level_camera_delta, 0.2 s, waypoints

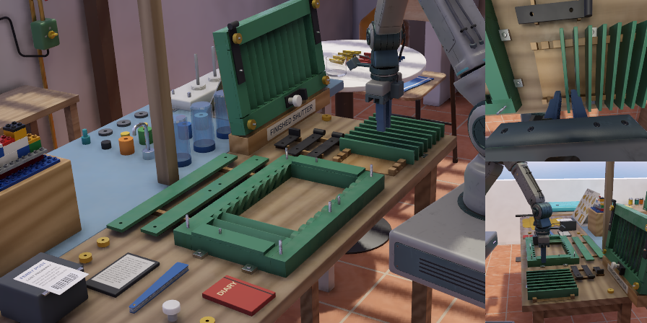R 301 731 1848, 0 100 0, 56 0 83, 18. Base. Camera 1608, -2 40 92, 100 6 0

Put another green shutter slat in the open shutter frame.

R498505501
